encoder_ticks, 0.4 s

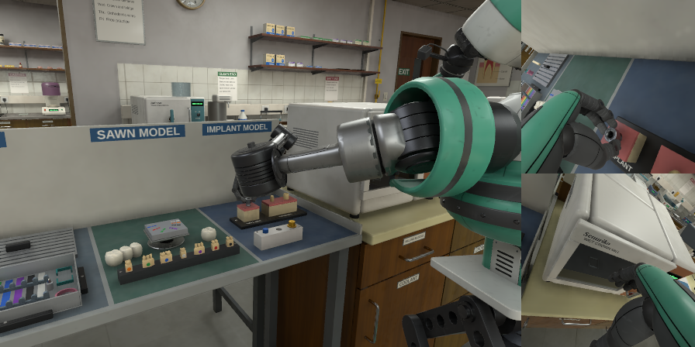R joints 118 35 -76 120 -97 101 -96, 392 -31 333, 0 0 -100, 100 0 0, 96, tips 15 -12 123, 21 106 124, 4 106 125, -13 107 122, -28 104 102. L joints 60 60 -54 91 37 -103 99, 525 442 80, 0 -1 -100, -18 -98 1, 15, tips 17 -34 124, 24 -64 125, 5 -63 124, -10 -43 56, -22 -42 51. Torso joints 278. Base. Camera -468 551 411, 96 -14 -24, -14 -99 2
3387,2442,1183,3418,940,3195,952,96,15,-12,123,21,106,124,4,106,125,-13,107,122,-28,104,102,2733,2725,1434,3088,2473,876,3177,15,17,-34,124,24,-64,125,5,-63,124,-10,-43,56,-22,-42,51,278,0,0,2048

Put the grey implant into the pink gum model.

3387,2441,1183,3417,939,3195,951,96,15,-12,123,21,106,124,4,106,125,-13,107,122,-28,104,102,2678,2844,1449,3182,2527,1100,2948,0,18,-52,117,22,-56,123,5,-55,121,-11,-44,55,-21,-41,51,278,0,0,2048
